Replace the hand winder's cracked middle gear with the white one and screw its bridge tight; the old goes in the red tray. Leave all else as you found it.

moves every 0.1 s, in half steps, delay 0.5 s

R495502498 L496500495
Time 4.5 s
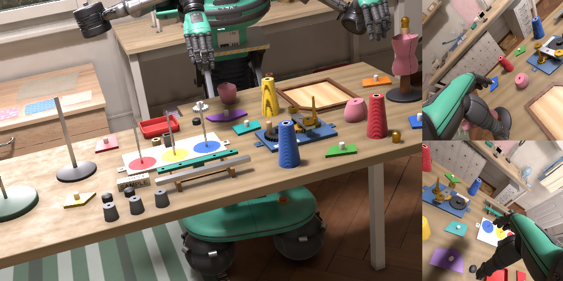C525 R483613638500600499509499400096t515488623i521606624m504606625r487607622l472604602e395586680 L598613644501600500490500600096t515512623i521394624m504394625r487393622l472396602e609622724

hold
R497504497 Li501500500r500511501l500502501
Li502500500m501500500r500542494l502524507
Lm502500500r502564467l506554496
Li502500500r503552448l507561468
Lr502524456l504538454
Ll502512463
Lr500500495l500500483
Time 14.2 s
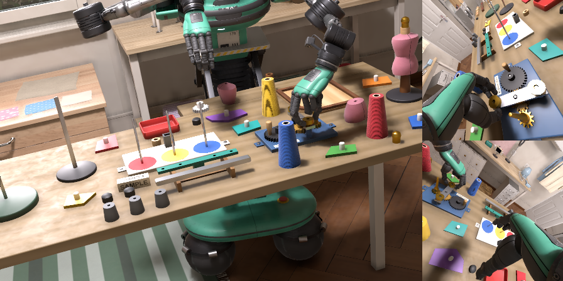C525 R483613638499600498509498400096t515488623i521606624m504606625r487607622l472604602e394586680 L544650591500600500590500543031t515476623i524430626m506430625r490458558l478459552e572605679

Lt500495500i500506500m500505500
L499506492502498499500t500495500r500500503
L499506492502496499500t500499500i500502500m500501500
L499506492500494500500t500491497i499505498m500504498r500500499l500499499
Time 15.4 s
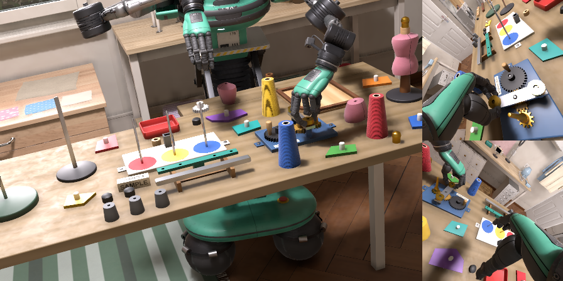C525 R483613638499600498509498400096t515488623i521606624m504606625r487607622l472604602e394586680 L545650591501600500586499551021t516470624i524435625m506434625r490460563l479461557e572606679

L501506496500390500500t501480493i498512496m499511496r500499498l500499498
L500506494502390499500t501484495i498510497m500509497r500499498
L500506494502390499500t501486496i498509498l500499499
L500506494502390499500t500487496m500508497r499499499l500499499e439478473
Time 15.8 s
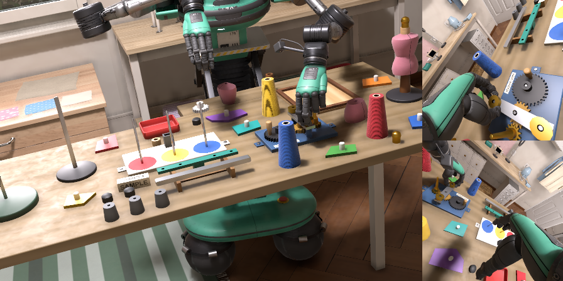C525 R483613638499600498509498400096t515488623i521606624m504606625r487607622l472604602e394586680 L544650591501600500530499595020t515470624i524435625m506434625r490460560l479460554e580616687

L499508492502398499500t500488497i498508498m499507498
L498508488501408502500t499489497i499507498m499506498r499499499
L495508487501424502500t500489497i499505498m500504498r500498499
L496508489502458499500t500489497m500504499
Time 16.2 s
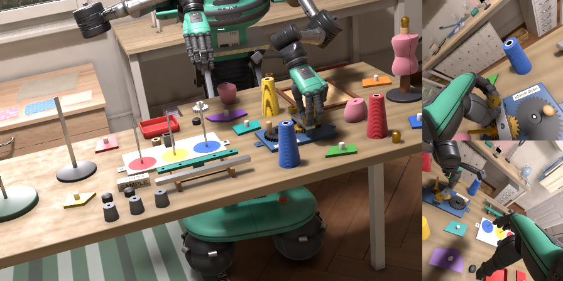C525 R483613638499600498509498400096t515488623i521606624m504606625r487607622l472604602e394586680 L544650591500600500452500588021t516470624i524435625m506434625r490459557l479460552e571618685

hold
Lt501484495i498508498m499507498
L496508489501500502500t501478493i498511497m499510496
hold
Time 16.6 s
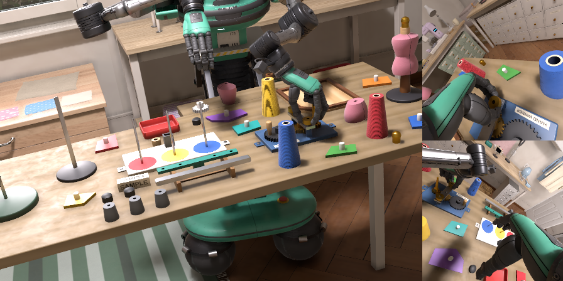C525 R483613638499600498509498400096t515488623i521606624m504606625r487607622l472604602e395586680 L544650591499600499406500534021t515472624i524436625m506435625r490458556l478459551e551608678

hold
L496508489502506499500t500486496i499507498m500507498
L496508489502518499500t500497500i500502500m500502500e564542511
L499506492501548502500t500501500i500499500m500499500
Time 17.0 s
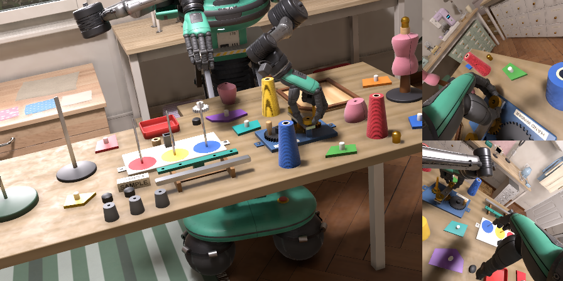C525 R483613638499600498509498400096t515488623i521606624m504606625r487607622l472604602e395586680 L544650591500600499403501523021t516471624i524436625m506434625r490457556l478459551e543601676

L499506496501580502500t500501500i500498500m500498500
L499506498500600500500t499501500i500497500m500497500
L499506498500610500500t499501499i500497500m500497500e636554552
L497502497500612500500t499502499i500497500m500497500
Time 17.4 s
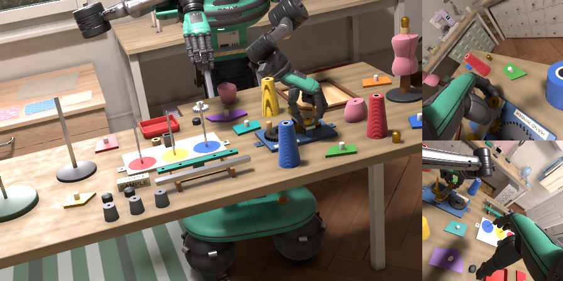C525 R483613638499600498509498400096t515488623i521606624m504606625r487607622l472604602e394586680 L544650591501600499403501525021t516471624i524436625m506435625r490457556l478459551e543601676

L495502498500614500500m500499500
L495502498498614501500
L497500497499614503500i500498500m500499500r500501502l500501502
L496500495499612503500l501502503
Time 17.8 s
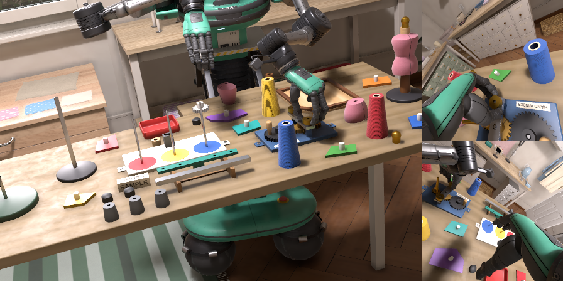C525 R483613638499600498509498400096t515488623i521606624m504606625r487607622l472604602e394586680 L545650591500600500433500574027t516474625i524433626m506432625r490457556l478459551e561614681

L497500492497610503500
L497500492497604503500r500500502l500500502
L497498491497596503500t499501501l500500502
L496500489499582503500r500503504
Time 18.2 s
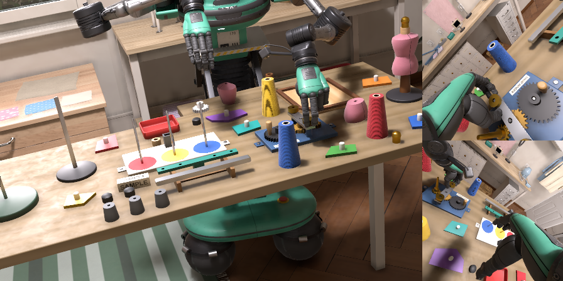C525 R483613638499600498509498400096t515488623i521606624m504606625r487607622l472604602e394586680 L545651591501600501508499600031t516476624i524430626m506431625r490457556l478459551e578617687

L496502489499548503500r500503504l500500502
Lr500502504l500500502
hold
Lr500500502l500500502
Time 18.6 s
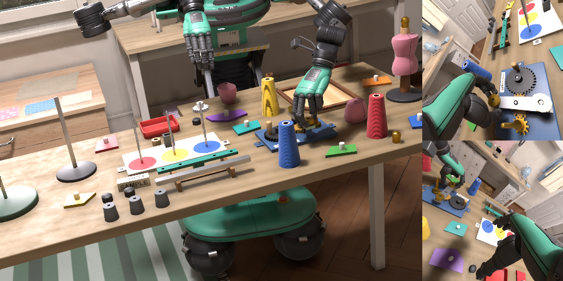C525 R483613638499600498509498400096t515488623i521606624m504606625r487607622l472604602e394586680 L545650591501600501576499565032t516476624i524429626m506430625r490458559l478460554e578611684

hold
Lt500498500i499501500r500499502l501501502
Lt500494500i499506500m501504501
L499506492
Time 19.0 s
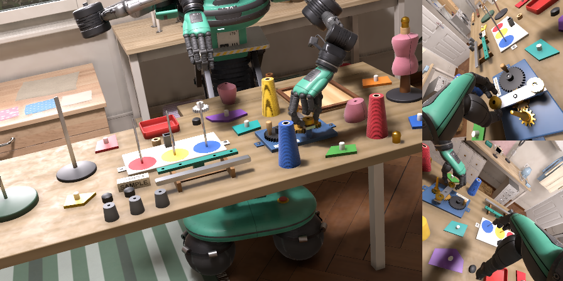C525 R483613638499600498509498400096t515488623i521606624m504606625r487607622l472604602e394586680 L544650591500600500592500540033t515477625i524429626m506430625r490461564l478460557e570602678

L499506492500498500500t500495500i500505500m500505500
L499506492500496500500t500493498i500504499m500503498
L500506494500494500500t501483495i499508498m499507497r500500497l500499498
L500506494500492500500t502476491i498512496m499511495l501500497
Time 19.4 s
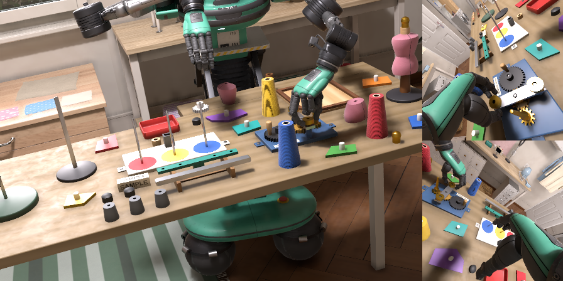C525 R483613638499600498509498400096t515488623i521606624m504606625r487607622l472604602e394586680 L545650591500600500591500540030t515475625i524431626m506430625r490460566l479461559e570602678

L500504494502468499500r500500497l501500497
L498504494502432499500t503477492i498513496m500512496r500500497l501500498
L499504496500406500500t503474490i498514495m500514495r500500497l500500498
L499504496501398502500m500513495r500500497l500500498
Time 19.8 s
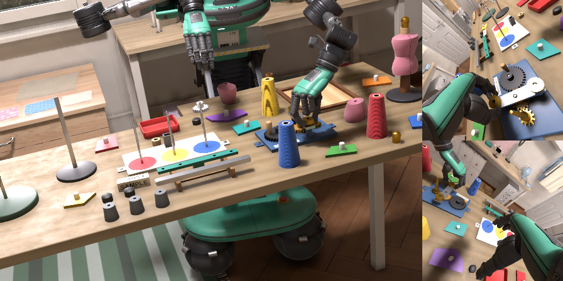C525 R483613638499600498509498400096t515488623i521606624m504606625r487607622l472604602e394586680 L545650591500600500591500542023t515472624i524434626m506433625r490460566l479461559e570603678

L499504496501396502500t502478492i499513496m499512495r500500497l500500498
L499504496501392502500t502480493i499512496m499511496l500499498
L498504494501390502500t501481494i498511497r500499497l500499498e496514506
L498504494502390499500t501482494m500510496
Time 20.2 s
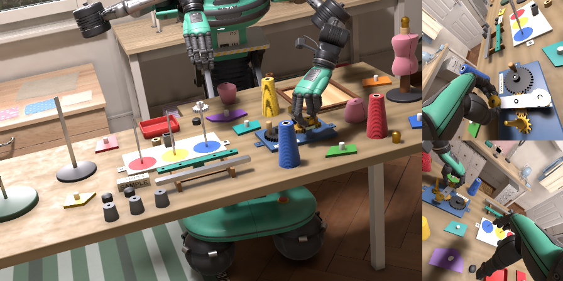C525 R483613638500600498509498400096t515488623i521606624m504606625r487607622l472604602e394586680 L545650591501600500571499570021t515470624i523435625m506433625r490460562l479461556e577609683

L500506494502388499500i498510497l500499499
L500506494502388499500t501483495m500509497r499499499l500499499
L499506492502394499500
L498506490500404500500
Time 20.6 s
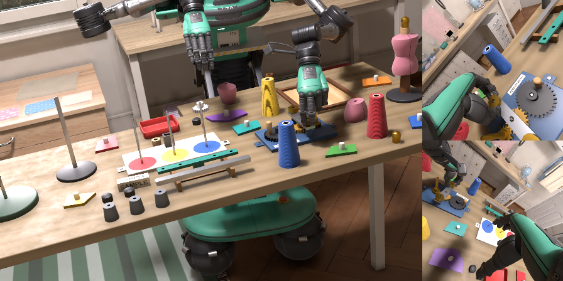C525 R483613638499600498509499400096t515488623i521606624m504606625r487607622l472604602e394586680 L544650591500600500501500600020t516470624i525435625m506433625r491460559l479460553e580616688

L495508487501414502500i498509498m500507498r500498499l500499499e433444473
L495508487500440500500i498508498e462452482
Lt502483495
Lt501485496i499507498m500507498
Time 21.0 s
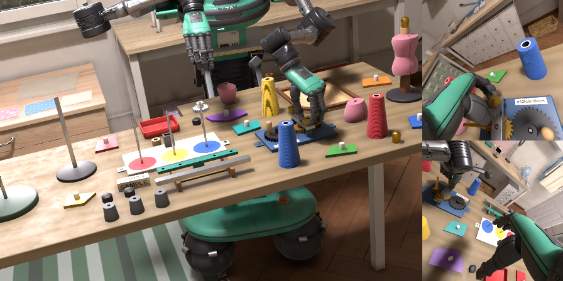C525 R483613638499600498509498400096t515488623i521606624m504606625r487607622l472604602e394586680 L544650591500600500422500562021t516471624i524435625m506434625r490459557l478459551e560612680

L498508488503500501500t501486496m500506498
Lt501487496
Lt501488496i499506498m500505498
Lt501489497i499505498
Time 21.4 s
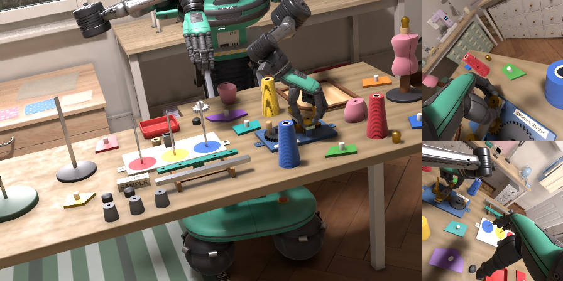C525 R483613638499600498509498400096t515488623i521606624m504606625r487607622l472604602e395586680 L544650591500600499403501524021t515471624i523435625m506434625r490457556l478458551e545601676

L496508489500504500500t500495499i500502499m500502499
L496508489500510500500t500500501i500500501m500500501
L498506490502536499500t500501500i500499500m500499500
L500506494502570499500t500501500i500498500m500498500
